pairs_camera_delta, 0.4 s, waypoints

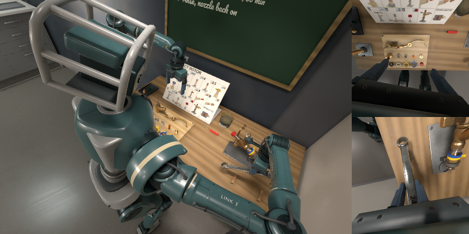R 350 236 744, -6 67 74, 60 -56 57, 26. L -4 -166 902, -7 68 73, 65 59 -48, 110. Base. Camera 850, 7 -68 -73

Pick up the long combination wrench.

R: position x=+27 y=+82 z=+46 rotation rx=+0.2 ry=+0.2 rz=+0.4 grip=-26 | L: position x=+0 y=+0 z=+0 | base forward=+0 left=+0 turn_left=+0.0
